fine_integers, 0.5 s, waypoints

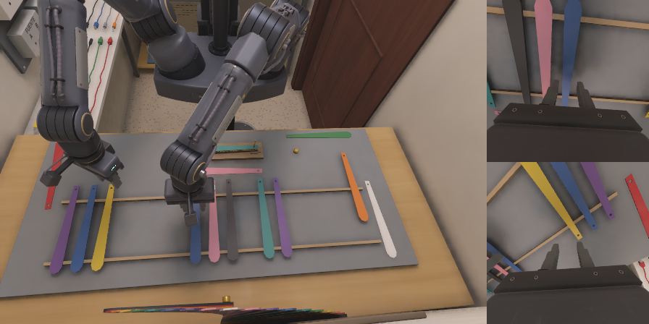R 514 -304 922, 0 0 -100, -50 -87 0, 35. L 579 -95 875, 0 0 -100, 0 -100 0, 35. Base. Camera 857 -36 1552, -52 10 -85, 8 99 7
51377,-30367,92214,-30338,8108,39,3523,57923,-9508,87495,-31381,38,-48,3503,0,0,0

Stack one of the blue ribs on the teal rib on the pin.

56554,-40074,90718,-31344,1635,-50,3522,57936,-9427,87465,-31404,34,-51,3503,2,21,1
